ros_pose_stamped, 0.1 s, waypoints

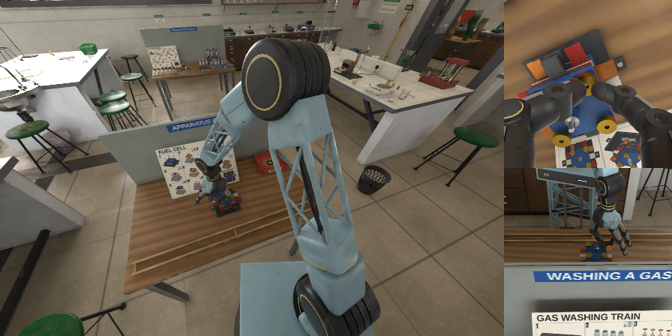R 510 357 898, 0 0 -100, 14 99 0, 4, tips 0 -14 172, 30 107 170, 0 13 175, -30 107 170. Camera 19 201 1644, 69 -2 -73, -3 -100 0
pose: {position: {x: 0.5102, y: 0.3565, z: 0.8979}, orientation: {x: 0.071, y: 0.997, z: 0.001, w: 0.002}}
gripper: {position: 0.0040}
thumb: {thumb_x: 0.0000, thumb_y: -0.0139, thumb_z: 0.1721}
index: {index_x: 0.0303, index_y: 0.1074, index_z: 0.1699}
middle: {middle_x: 0.0000, middle_y: 0.0134, middle_z: 0.1753}
ring: {ring_x: -0.0303, ring_y: 0.1070, ring_z: 0.1695}

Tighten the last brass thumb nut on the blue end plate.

pose: {position: {x: 0.5101, y: 0.3548, z: 0.8928}, orientation: {x: 0.388, y: 0.922, z: 0.001, w: 0.002}}
gripper: {position: 0.0000}
thumb: {thumb_x: 0.0000, thumb_y: -0.0159, thumb_z: 0.1731}
index: {index_x: 0.0303, index_y: 0.0977, index_z: 0.1749}
middle: {middle_x: 0.0000, middle_y: 0.0095, middle_z: 0.1743}
ring: {ring_x: -0.0303, ring_y: 0.0957, ring_z: 0.1751}
